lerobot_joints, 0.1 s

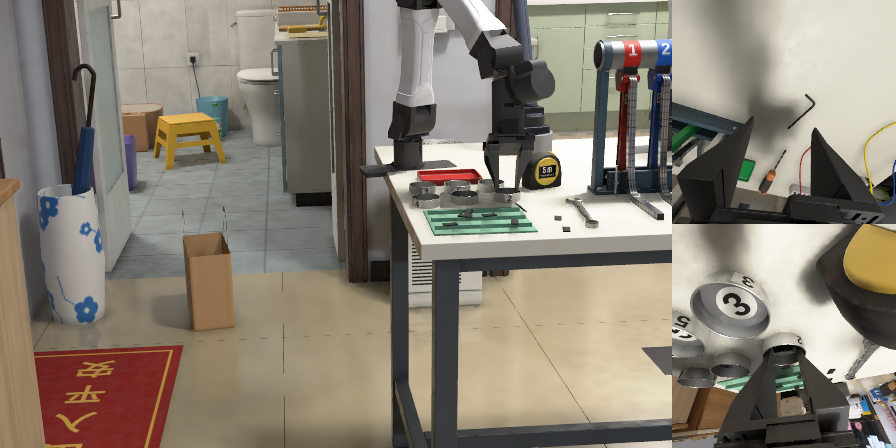R joints 22 5 125 30 105 36, 364 -201 15, 40 -12 -91, 29 96 0, 30. L joints -16 2 100 77 90 -15, 291 377 132, 2 0 -100, -2 100 0, 75. Camera 1920 -837 457, -94 19 -29, 21 98 -3
{"right_j1.pos": 21.7, "right_j2.pos": 4.8, "right_j3.pos": 124.8, "right_j4.pos": 30.3, "right_j5.pos": 105.4, "right_j6.pos": 36.0, "right_grip.pos": 40, "left_j1.pos": -15.8, "left_j2.pos": 2.2, "left_j3.pos": 99.7, "left_j4.pos": 77.1, "left_j5.pos": 90.0, "left_j6.pos": -14.5, "left_grip.pos": 100}

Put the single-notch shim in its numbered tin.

{"right_j1.pos": 21.7, "right_j2.pos": 4.1, "right_j3.pos": 123.9, "right_j4.pos": 32.1, "right_j5.pos": 105.3, "right_j6.pos": 35.9, "right_grip.pos": 40, "left_j1.pos": -15.8, "left_j2.pos": 2.2, "left_j3.pos": 99.7, "left_j4.pos": 77.1, "left_j5.pos": 90.0, "left_j6.pos": -14.5, "left_grip.pos": 100}
